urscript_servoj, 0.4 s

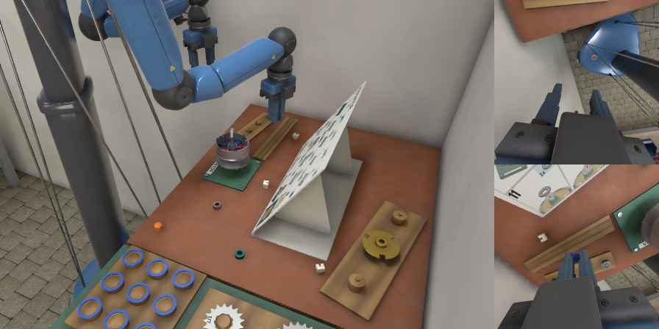R joints -27 8 95 1 -104 85, 440 -34 103, -1 0 -100, -85 -52 1, 12. L joints -12 -28 141 0 -113 -48, 251 180 175, 1 0 -100, -86 -50 -1, 49. Torso joints 840. Base. Camera 170 -992 704, 15 77 -62, 98 -18 1
servoj([-0.4631, 0.1412, 1.6599, 0.0094, -1.8103, 1.4887]) # right
rq_move(222) # right
servoj([-0.2074, -0.4808, 2.4626, -0.0004, -1.9668, -0.8371]) # left
rq_move(123) # left
set_torso([0.840])
set_base([0.000, 0.000, 0.0000])

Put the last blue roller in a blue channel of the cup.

servoj([-0.3320, -0.0561, 1.9776, 0.0046, -1.9417, 1.5764]) # right
rq_move(229) # right
servoj([-0.2068, -0.4803, 2.4621, -0.0008, -1.9667, -0.8380]) # left
